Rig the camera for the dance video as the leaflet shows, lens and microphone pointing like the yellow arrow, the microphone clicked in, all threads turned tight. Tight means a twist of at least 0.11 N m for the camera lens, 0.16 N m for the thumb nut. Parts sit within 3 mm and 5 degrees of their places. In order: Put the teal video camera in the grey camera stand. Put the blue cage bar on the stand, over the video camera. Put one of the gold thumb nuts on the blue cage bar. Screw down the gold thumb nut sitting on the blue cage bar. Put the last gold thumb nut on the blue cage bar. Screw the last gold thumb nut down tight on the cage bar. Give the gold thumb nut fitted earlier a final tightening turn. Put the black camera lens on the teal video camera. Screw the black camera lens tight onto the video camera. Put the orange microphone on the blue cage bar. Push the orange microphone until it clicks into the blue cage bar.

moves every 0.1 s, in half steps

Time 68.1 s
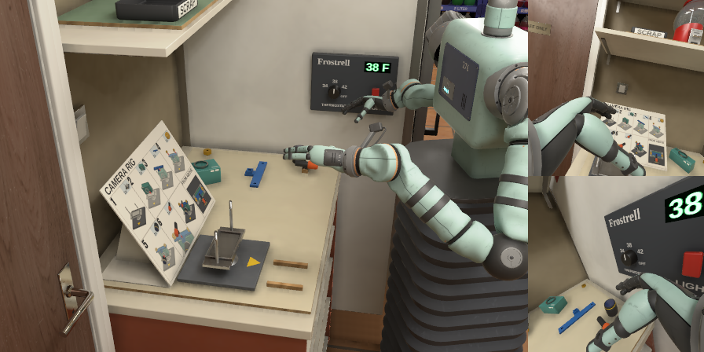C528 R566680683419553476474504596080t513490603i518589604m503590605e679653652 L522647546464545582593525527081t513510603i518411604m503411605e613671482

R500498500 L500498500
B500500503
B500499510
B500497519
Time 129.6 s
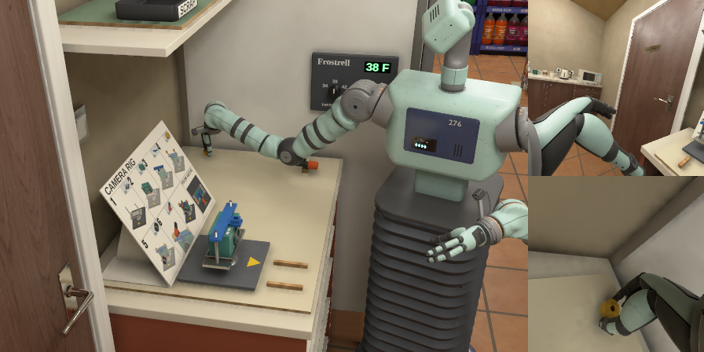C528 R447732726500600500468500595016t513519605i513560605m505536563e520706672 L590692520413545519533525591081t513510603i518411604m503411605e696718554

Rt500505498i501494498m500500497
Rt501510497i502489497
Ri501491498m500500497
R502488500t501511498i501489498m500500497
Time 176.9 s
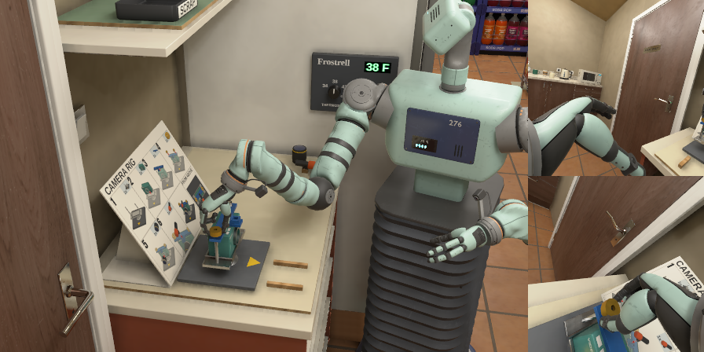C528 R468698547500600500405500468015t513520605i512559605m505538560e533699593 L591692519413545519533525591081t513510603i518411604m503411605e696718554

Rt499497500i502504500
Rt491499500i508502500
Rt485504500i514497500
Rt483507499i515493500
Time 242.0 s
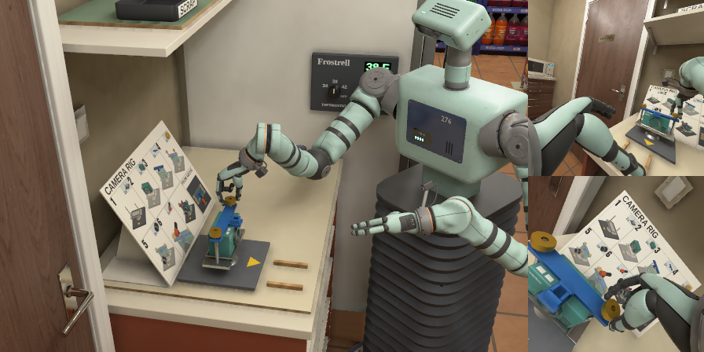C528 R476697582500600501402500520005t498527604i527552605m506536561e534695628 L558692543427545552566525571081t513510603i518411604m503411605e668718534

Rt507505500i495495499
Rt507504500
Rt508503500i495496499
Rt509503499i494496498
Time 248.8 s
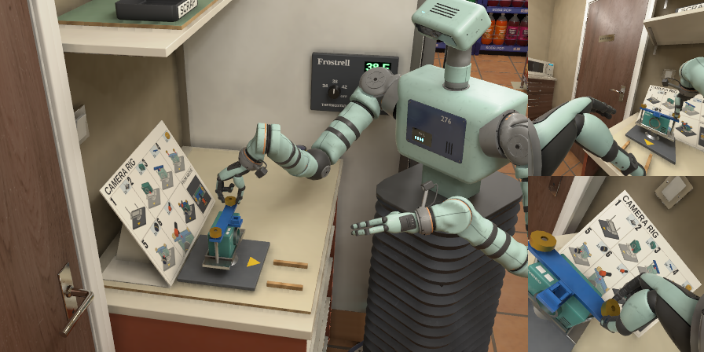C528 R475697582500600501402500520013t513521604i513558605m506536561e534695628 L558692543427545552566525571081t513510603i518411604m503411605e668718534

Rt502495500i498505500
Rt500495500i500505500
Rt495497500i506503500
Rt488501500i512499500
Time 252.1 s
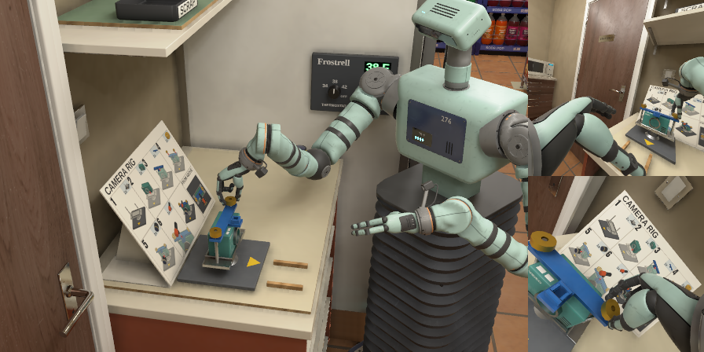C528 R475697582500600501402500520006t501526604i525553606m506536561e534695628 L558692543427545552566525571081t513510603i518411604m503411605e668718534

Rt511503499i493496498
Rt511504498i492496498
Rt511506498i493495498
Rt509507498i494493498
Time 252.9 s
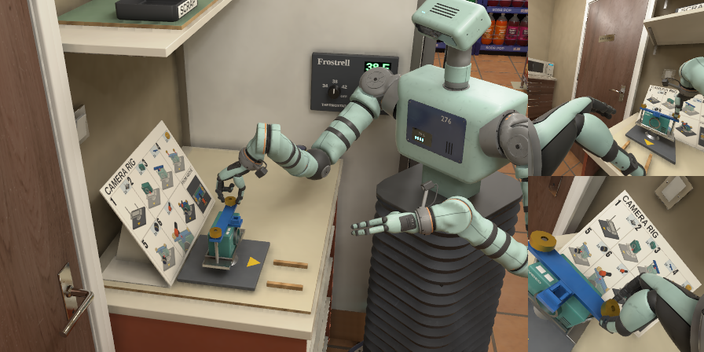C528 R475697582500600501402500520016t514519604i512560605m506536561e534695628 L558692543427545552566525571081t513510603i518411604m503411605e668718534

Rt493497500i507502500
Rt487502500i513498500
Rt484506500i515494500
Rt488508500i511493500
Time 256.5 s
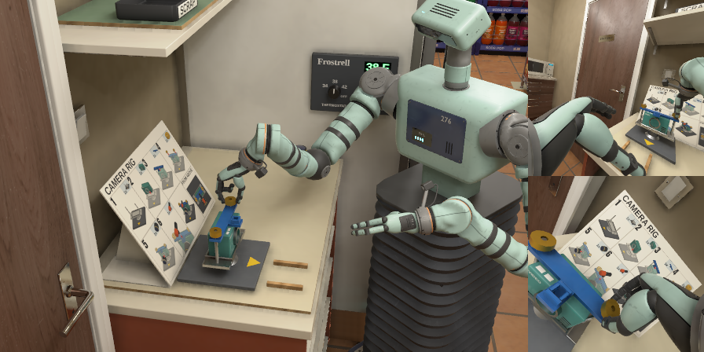C528 R475697582500600501402500520013t511521604i514558605m506536561e534695628 L558692543427545552566525571081t513510603i518411604m503411605e668718534

Rt503497500i497503500
Rt502495500i498505500
Rt499496500i502504500
Rt492498500i508502500
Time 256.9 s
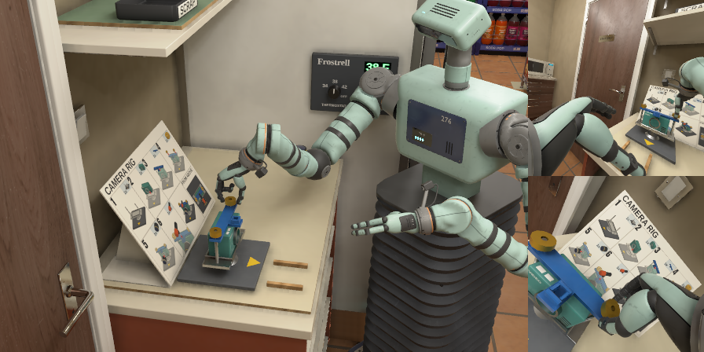C528 R475697582500600501402500520019t514517604i512562606m506536561e534695628 L558692543427545552566525571081t513510603i518411604m503411605e668718534

Rt486503500i514497500
Rt484507500i515494500
Rt489508500i510493500
Rt497509500i502492499
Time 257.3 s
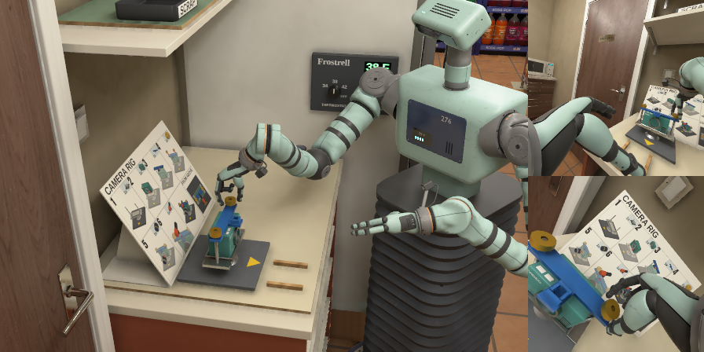C528 R475697582500600501402500520013t497521605i528558606m506536561e534695628 L558692543427545552566525571081t513510603i518411604m503411605e668718534

Rt504510499i496490498
Rt507510499i494490498
Rt507505500i496494499
Rt507504500i496495499
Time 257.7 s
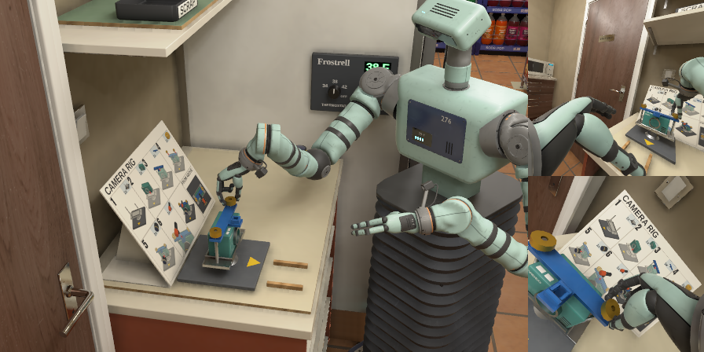C528 R475697582500600501402500520005t499527604i526552605m506536561e534695628 L558692543427545552566525571081t513510603i518411604m503411605e668718534

Rt508503499i495496498
Rt509503499i494496498
Rt510503499i493496498
Rt511504498i493496498
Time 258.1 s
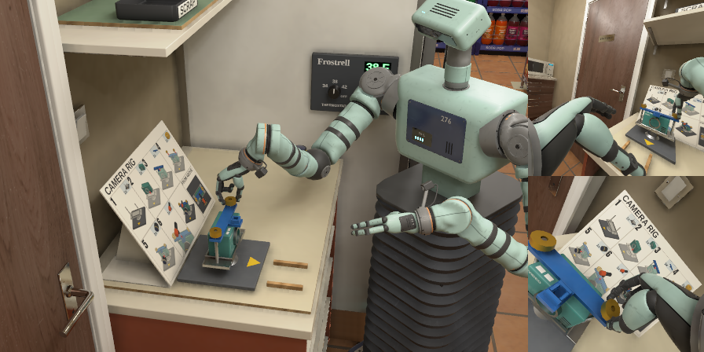C528 R475697582500600501402500520009t503524604i521555605m506536561e534695628 L558692543427545552566525571081t513510603i518411604m503411605e668718534

Rt511506498i493495498
Rt510507498i494494498
Ri496493499
Rt504498500i497502500
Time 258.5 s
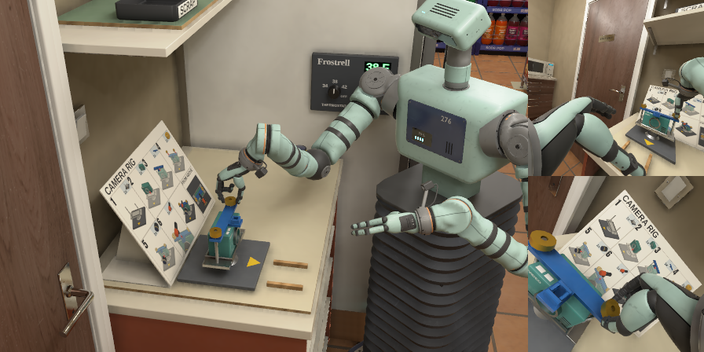C528 R475697582500600501402500520013t512521604i513558605m506536561e534695628 L558692543427545552566525571081t513510603i518411604m503411605e668718534

Rt502495500i498505500
Rt500495500i500505500
R502498501t495497500i506503500
Rt488501500i512499500
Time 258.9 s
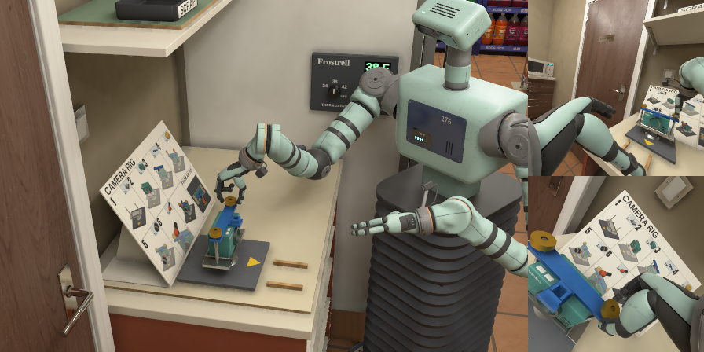C528 R475697582500600501402500520020t513517604i513563605m506536561e534695628 L558692543427545552566525571081t513510603i518411604m503411605e668718534

Rt484505500i515495500
Rt487507500i512493500
Rt494508500i505492500
Rt502510500i499491499
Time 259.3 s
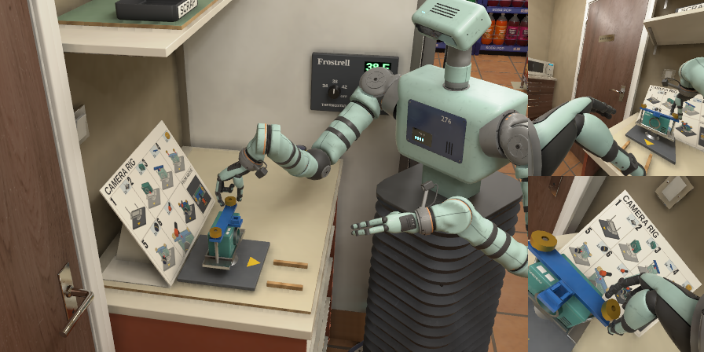C528 R476697582500600501402500520011t497522605i528557606m506536561e534695628 L558692543427545552566525571081t513510603i518411604m503411605e668718534

Rt506510499i495490498
Rt508506500
Ri496495499
Rt507504500i495496499
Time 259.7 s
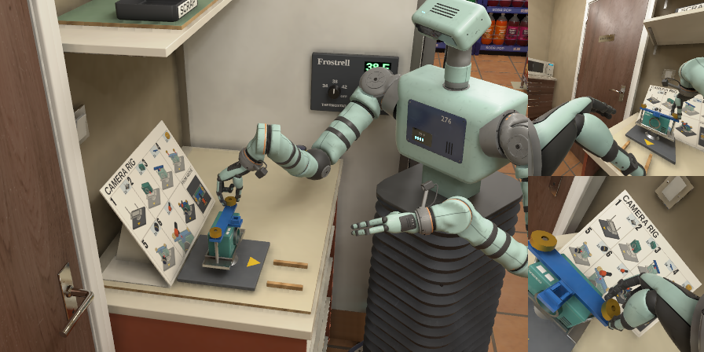C528 R475697582500600501402500520005t500526605i526552605m506536561e534695628 L558692543427545552566525571081t513510603i518411604m503411605e668718534

Rt508504499i494496498
Rt509503499i493496498
Rt511504498i493496498
Rt511505498i493495498
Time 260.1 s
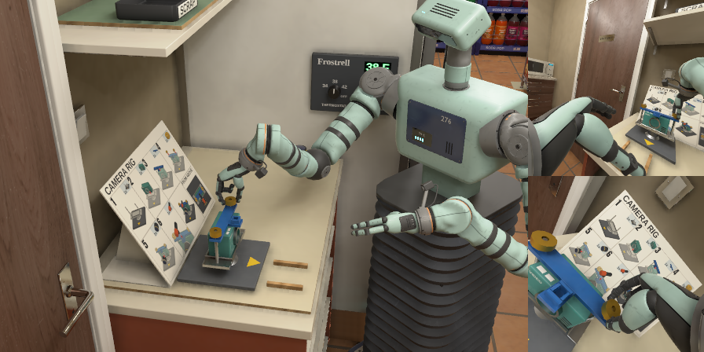C528 R475697582500600501402500520010t504523604i520556605m506536561e534695628 L558692543427545552566525571081t513510603i518411604m503411605e668718534

Rt511506498i494494498
Rt509507498i495493498
Rt505499500i497501500
Rt503496500i498504500
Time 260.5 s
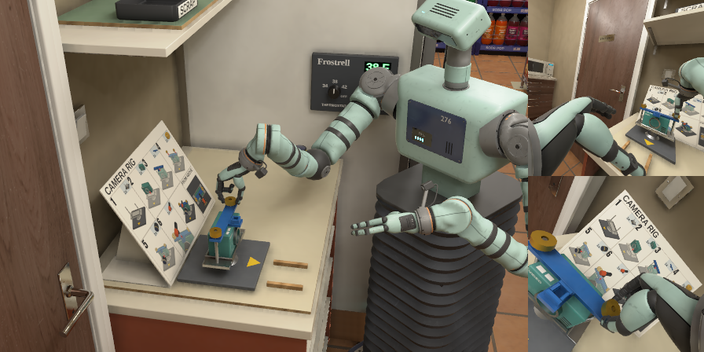C528 R475697582500600501402500520014t513521604i513558605m506536561e534695628 L558692543427545552566525571081t513510603i518411604m503411605e668718534

Rt501495500i499505500
Rt497496500i503504500
Rt490499500i509501500
Rt485503500i515496500
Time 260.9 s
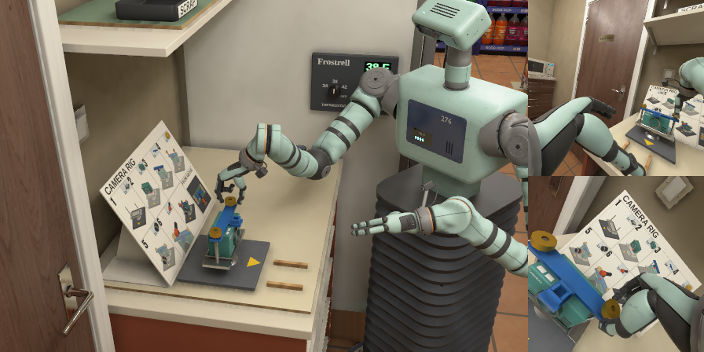C528 R476697582500600501402500520020t511517604i515563605m506536561e534695628 L558692543427545552566525571081t513510603i518411604m503411605e668718534

Rt484507500i514493500
Rt491508500i509492500
Rt499509500i501491499
Rt506510499i496490498
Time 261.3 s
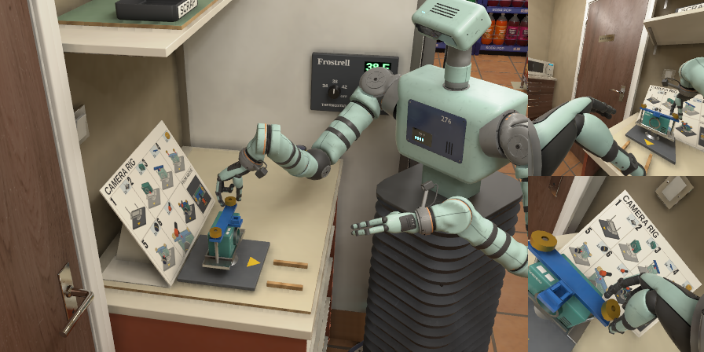C528 R476697582500600501402500520009t497524605i529555605m506536561e534695628 L558692543427545552566525571081t513510603i518411604m503411605e668718534

Rt507509499i494491498
Rt507505500i495495499
Rt507504500i495496499
Rt508504499i495496498
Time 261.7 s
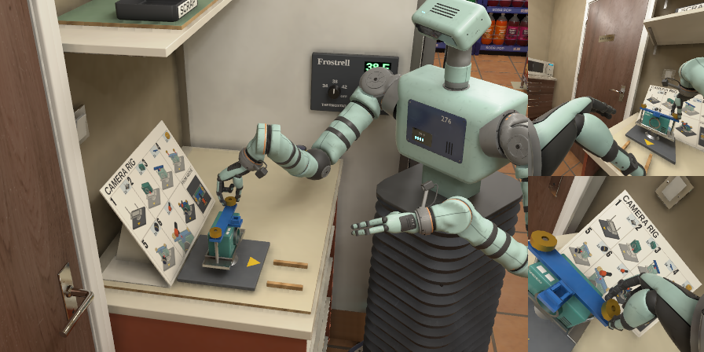C528 R476697582500600501402500520006t500526605i525553605m506536561e534695628 L558692543427545552566525571081t513510603i518411604m503411605e668718534

Rt509503499i494496498
Rt510504498i493496498
Rt511505498i493495498
Rt511506498i493494498
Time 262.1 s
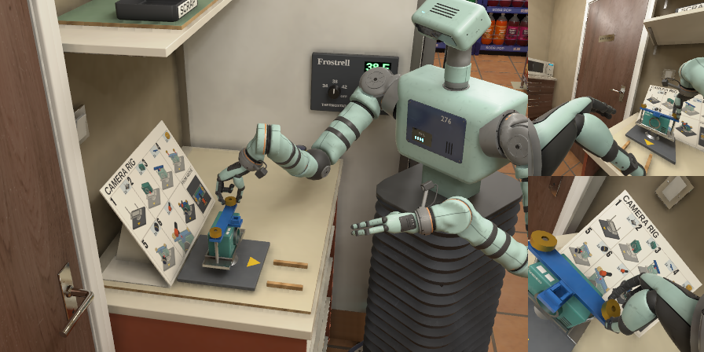C528 R475697582500600501402500520011t506522604i519557605m506536561e534695628 L558692543427545552566525571081t513510603i518411604m503411605e668718534

Rt509507498i494493498
Rt507507498
Rt503497500i497503500
Rt502495500i499505500
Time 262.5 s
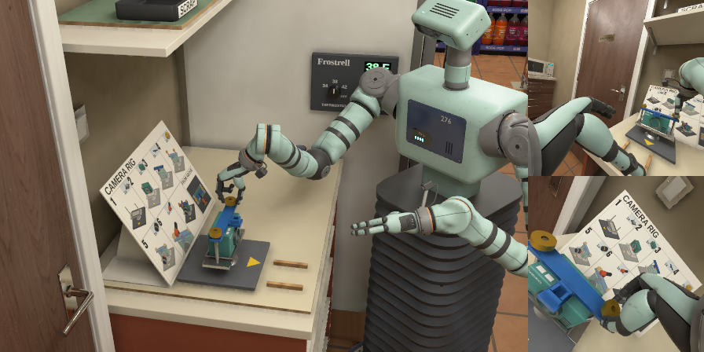C528 R475697582500600501402500520014t513521604i512558605m506536561e534695628 L558692543427545552566525571081t513510603i518411604m503411605e668718534

Rt499495500i501505500
Rt493497500i507502500
Rt487502500i513498500
R501498503t484506500i515494500
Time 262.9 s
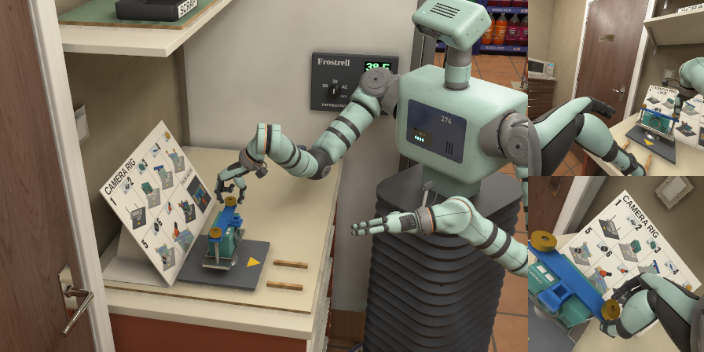C528 R476697582500600501402500520020t508517604i518562605m506536561e534695628 L558692543427545552566525571081t513510603i518411604m503411605e668718534

Rt488508500i511493500
Rt496508500i504492500
Rt503510500i497491499
Rt507510499i494490498
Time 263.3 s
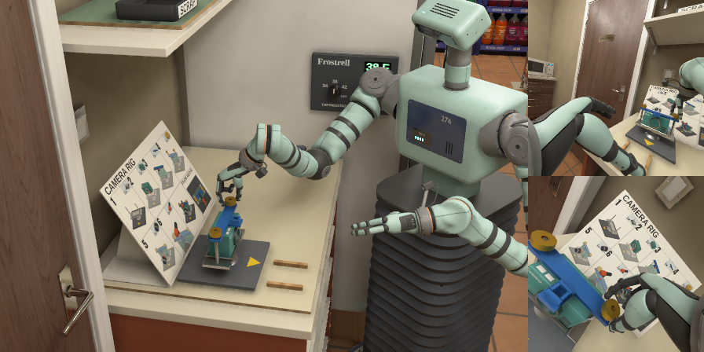C528 R476697582500600501402500520007t498525604i528553605m506536561e534695628 L558692543427545552566525571081t513510603i518411604m503411605e668718534

Rt507506500i495494499
Rt507504500
Rt508504499i496495498
Rt509503499i495496498
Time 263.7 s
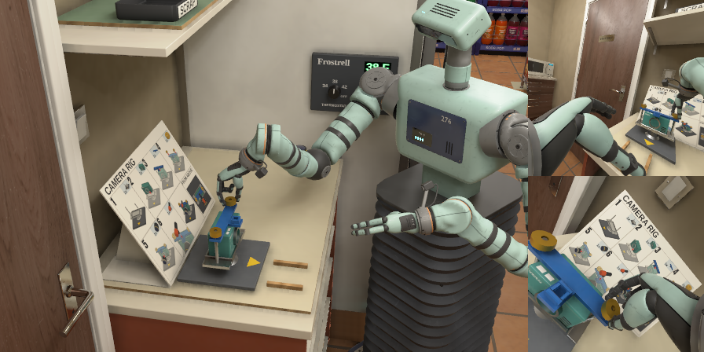C528 R476697582500600501402500520006t500526604i525553606m506536561e534695628 L558692543427545552566525571081t513510603i518411604m503411605e668718534

Rt510503499i493496498
Rt511504499i492496498
Rt511505498i493495498
Rt510506498i494494498
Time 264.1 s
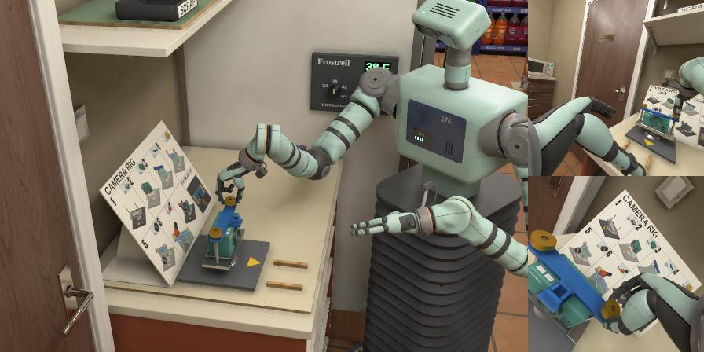C528 R475697582500600501402500520012t507522604i517557605m506536561e534695628 L558692543427545552566525571081t513510603i518411604m503411605e668718534

Rt509507498i496493498
Rt504498500i496501500
Rt503495500i498504500
Rt500495500i499505500
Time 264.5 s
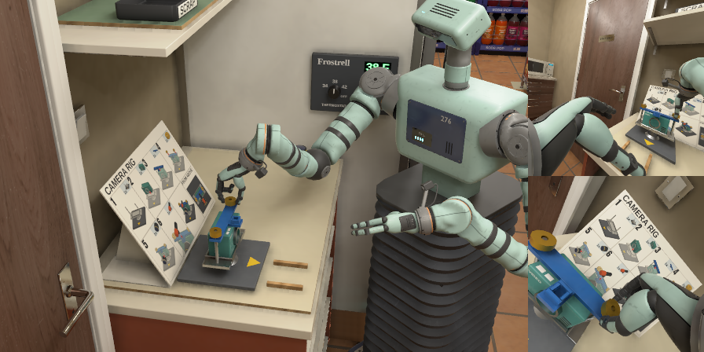C528 R475697582500600501402500520015t514520604i512560605m506536561e534695628 L558692544427545552566525571081t513510603i518411604m503411605e668718534

Rt495496500i504504500
Rt489500500i511500500
Rt484505500i515495500
Rt486507500i514493500
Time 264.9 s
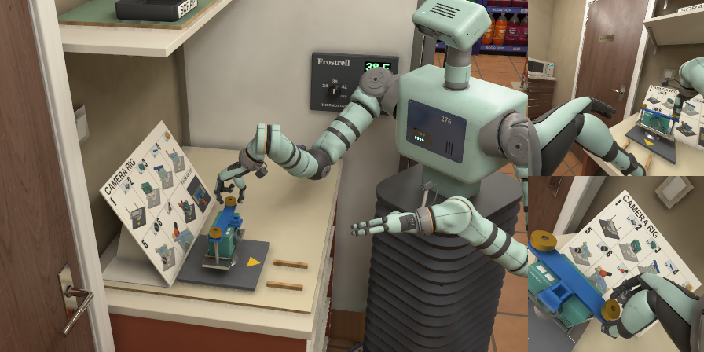C528 R476697582500600501402500520019t504517604i522562606m506536561e534695628 L558692543427545552566525571081t513510603i518411604m503411605e668718534

Rt493508500i507492500
Rt501509500i500491499
Rt506510499i495490498
Rt508507500i495493498
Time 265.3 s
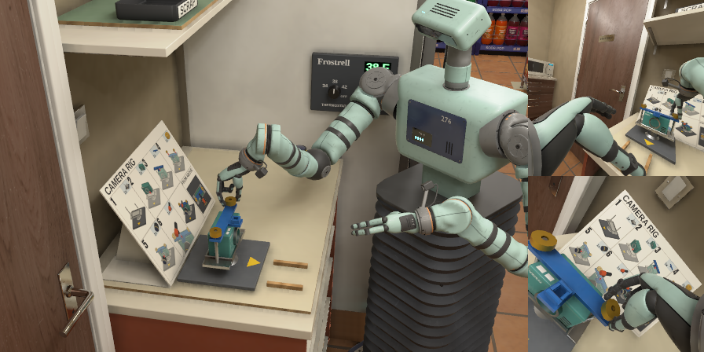C528 R476697582500600501402500520005t499526605i527552605m506536561e534695628 L558692543427545552566525571081t513510603i518411604m503411605e668718534

Ri495495499
hold
Rt507504500i496496499
Rt507504499i495495498
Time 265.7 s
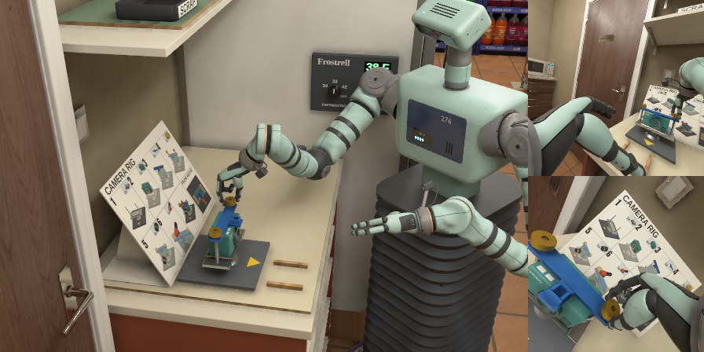C528 R476697582500600501402500520006t501526605i525553606m506536561e534695628 L558692543427545552566525571081t513510603i518411604m503411605e668718534

Rt508504499i495496498
Rt508504499i495495498
Rt508505499i495495498
hold
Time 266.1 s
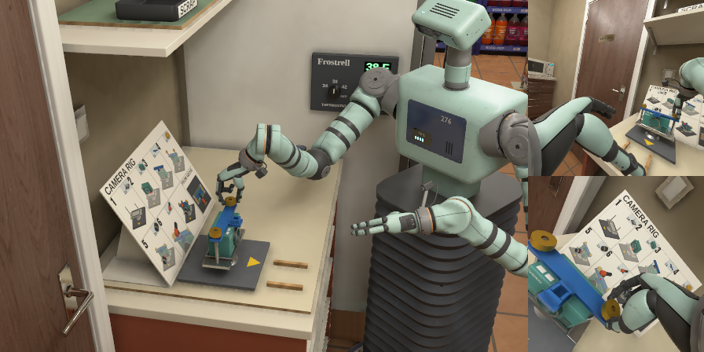C528 R475697582500600501402500520010t504523605i521556605m506536561e534695628 L558692543427545552566525571081t513510603i518411604m503411605e668718534

Rt502499500i498501500
Rt500496500i500503500
Rt499495500i501505500
Rt498496500i503503500
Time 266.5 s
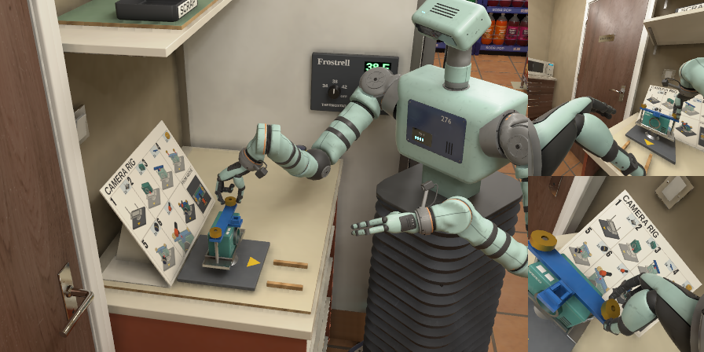C528 R476697582500600501402500520015t505520605i520559606m506536561e534695628 L558692543427545552566525571081t513510603i518411604m503411605e668718534

Rt495499500i505501500
Rt493503500i508497500
Rt492505500i508495500
Rt495506500i505494500
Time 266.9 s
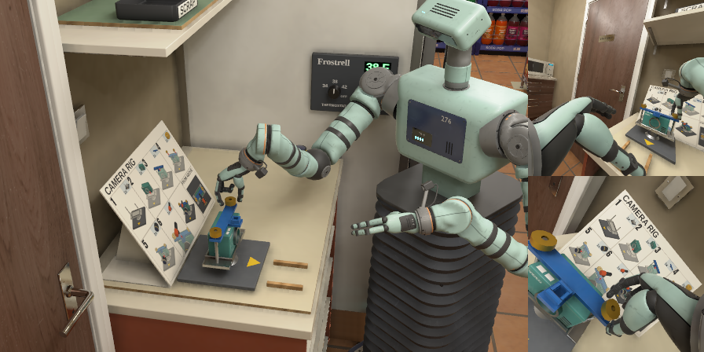C528 R476697582500600501402500520015t498520605i527559606m506536561e534695628 L558692543427545552566525571081t513510603i518411604m503411605e668718534

Rt500508499i499493499
Rt505510499i495491498
Rt507510499i494491498
Rt507505500i496495499
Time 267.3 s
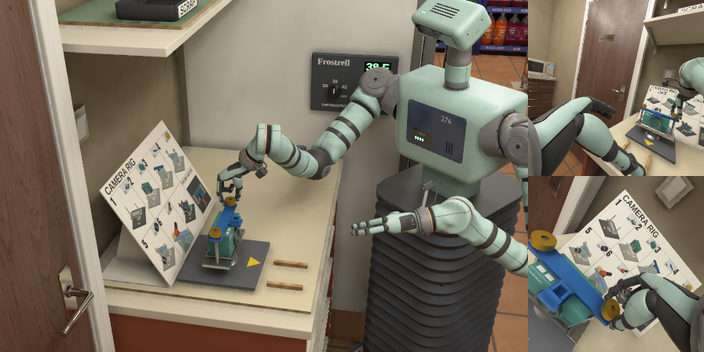C528 R476697582500600501402500520004t498528604i526552605m506536561e534695628 L558692543427545552566525571081t513510603i518411604m503411605e668718534

hold
hold
Rt506504500i497495499
hold
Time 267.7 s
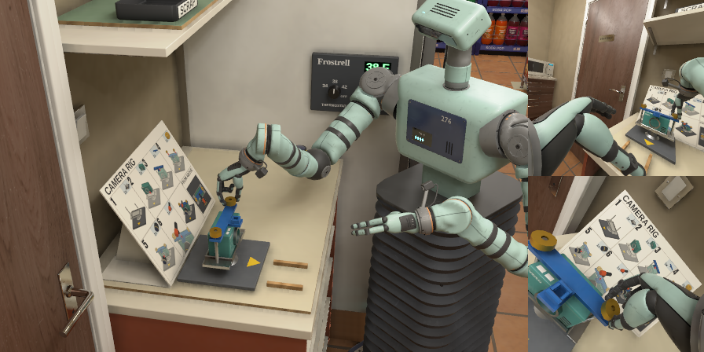C528 R476697582500600501402500520005t500527604i525552605m506536561e534695628 L558692543427545552566525571081t513510603i518411604m503411605e668718534

Rt506504500
Ri496495498
Rt506504499
hold
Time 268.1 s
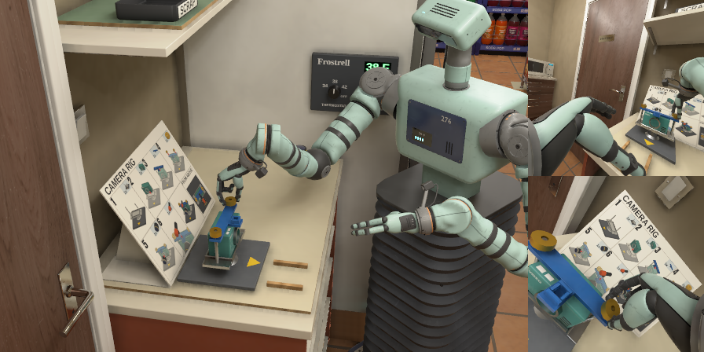C528 R475697582500600501402500520007t501526605i524553605m506536561e534695628 L558692543427545552566525571081t513510603i518411604m503411605e668718534

Rt499498500i501502500
Rt497496500i504504500
Ri504504500
Rt497498500
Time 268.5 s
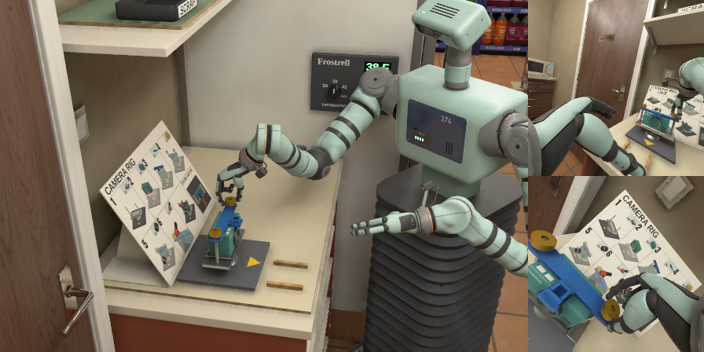C528 R476697582500600501402500520011t499522604i526557605m506536561e534695628 L558692543427545552566525571081t513510603i518411604m503411605e668718534

Rt497500500i503500500
Rt497502500
Ri502497500
Rt501504500i499496500
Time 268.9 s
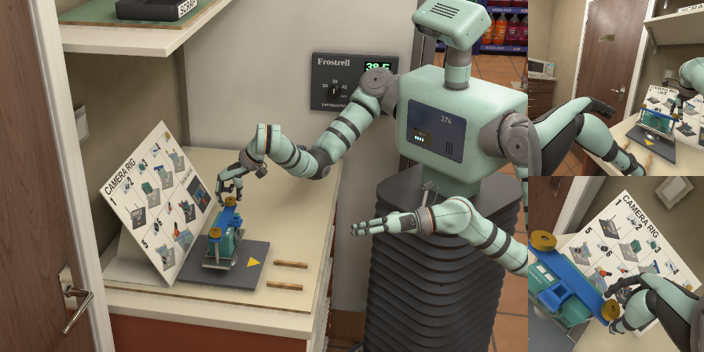C528 R475697582500600501402500520010t496523604i529556605m506536561e534695628 L558692543427545552566525571081t513510603i518411604m503411605e668718534

Rt505507500i496493499
Rt508509500i494491499
Rt508506500
Ri496495499
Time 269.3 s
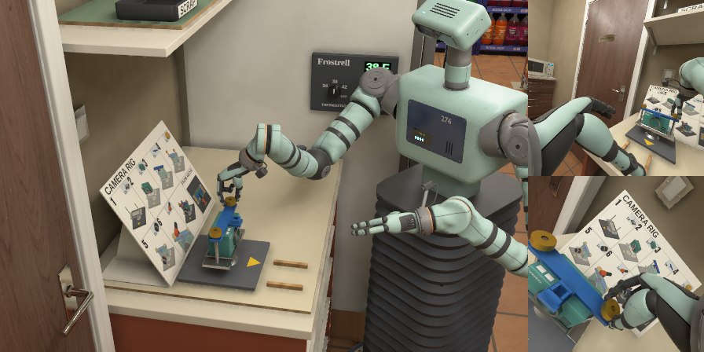C528 R476697582500600501402500520004t500527604i526552606m506536561e534695628 L558692543427545552566525571081t513510603i518411604m503411605e668718534

hold
hold
hold
hold
hold
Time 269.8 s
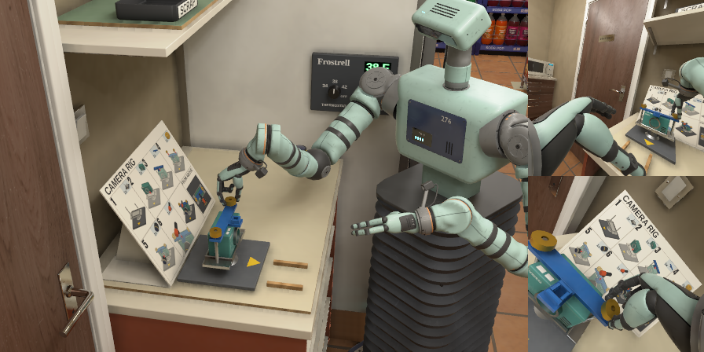C528 R475697582500600501402500520005t500527604i525552606m506536561e534695628 L558692543427545552566525571081t513510603i518411604m503411605e668718534

Ri497495498
hold
Rt504506499
Rt501502499i501498499
Rt497497500i504503500
